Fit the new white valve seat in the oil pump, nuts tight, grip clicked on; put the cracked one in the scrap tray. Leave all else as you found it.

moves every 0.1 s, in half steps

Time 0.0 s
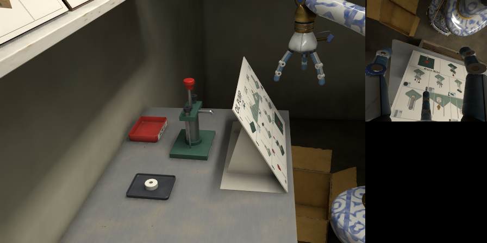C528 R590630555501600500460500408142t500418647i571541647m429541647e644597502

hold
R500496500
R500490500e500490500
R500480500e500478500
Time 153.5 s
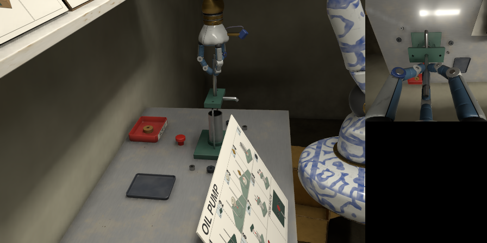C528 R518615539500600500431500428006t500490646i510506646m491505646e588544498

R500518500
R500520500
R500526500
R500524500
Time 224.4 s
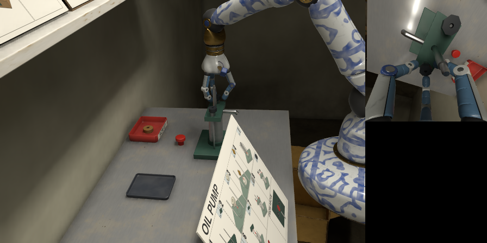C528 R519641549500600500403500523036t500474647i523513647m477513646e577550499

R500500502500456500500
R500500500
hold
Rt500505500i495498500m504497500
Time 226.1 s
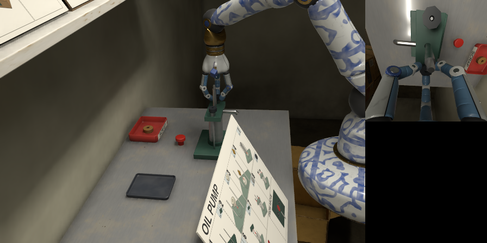C528 R520641549500600500426500567021t500482646i516509646m484509645e576550498

R498498500500584500500e488506483
R498498500500584500500
R498498498500564500500
R498498500500532502500
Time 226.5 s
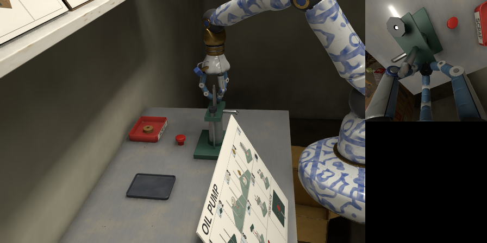C528 R520641549501600500474500596021t500482646i516509646m484509646e574551495

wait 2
R498498500500500500500t500514493i482490490m516491491
Rt500505498i494497497m506497497
Rt500499500i501500500m499500500
Rt500499500i501501500m499500500
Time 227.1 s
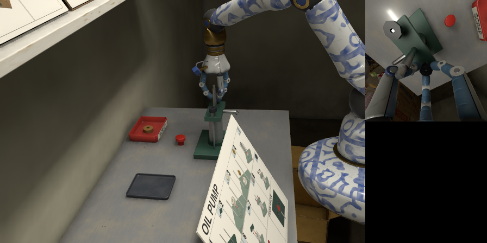C528 R520641549500600500478500598024t500480647i517509646m483510646e574551495

Rt500498500i501501500m499500500
Rt500498500i502501500m499501500
Rt500495500i504502500m497502500
Ri504503500m496503500
Rm496503500
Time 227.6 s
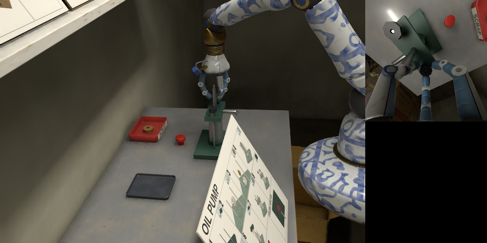C528 R519641549500600500478500598032t500475647i520511646m479512646e574551495

Rm498501500
R500498500500492500500i501501500
R500498500500454500500
R500500500500414500500
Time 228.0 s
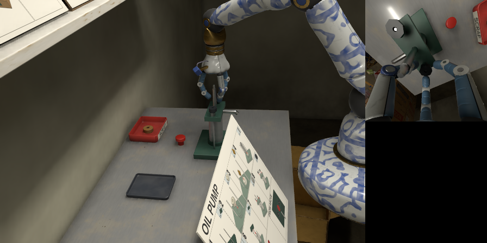C528 R519641549500600500465500594036t500474647i522513646m477513646e574551495

R502500500500394500500
R502500500502388500500
R500500500502388500500
R500498500500396500500
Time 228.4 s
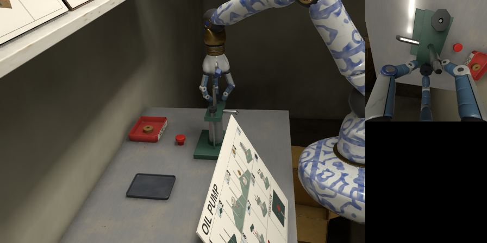C528 R519641549500600500409500541036t500474647i522513646m477513646e577550499

R500498500500434500500
R500500500500476500500
R500500500500496500500
Rt500503500i498499500m502499500
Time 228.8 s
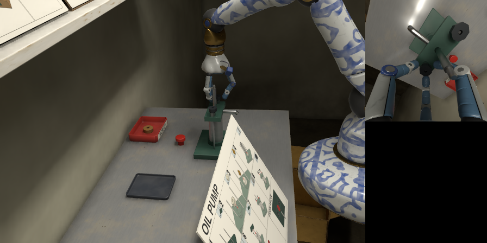C528 R519641549500600500401500512036t500474647i522513646m477513646e578550500

Rt500505500i496497500m507497500
R500500500t500505500m508496500
Rt500505500i496497500m504498500
Rt500505500i496498500m504498500
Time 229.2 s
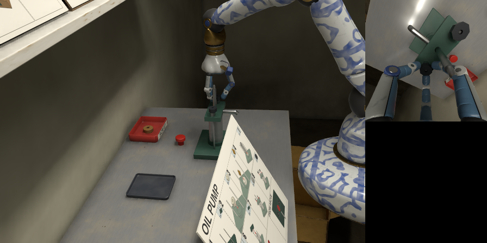C528 R519641549500600500401500512025t500479647i518510647m483510647e578550501

Rt500501500i496498500m499500500
Rt500507497i492495496m509494496
Rt500514493i484490491m518489490
R500500500500506500500i484491490
R500500500500534500500e493502491
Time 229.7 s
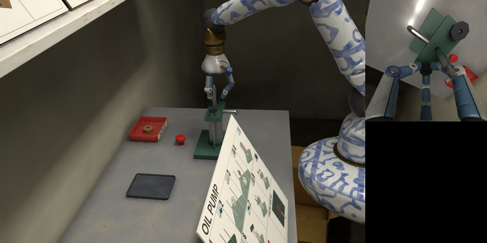C528 R519641549500600500401500516021t500481646i517509646m485510646e578550500

R500500500500564500500
R500498500500580500500
R500498498498584500500i482494491m514488491
R500498498498584500500t500514493i480495490m513485490
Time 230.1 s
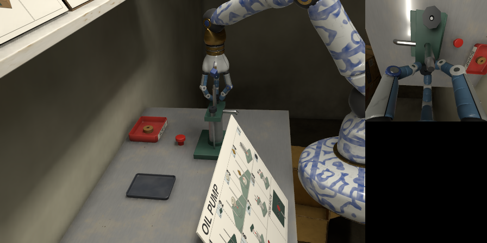C528 R520641549500600500426500567021t500481646i518507646m487512646e576550498

R500498498500584500500t500516492i478494489m515484489
R500498498500584500500t500518491i476492487m517482487
R500498498500578500500t500518490i476492486m518481485
R498498498500550500500e489504487
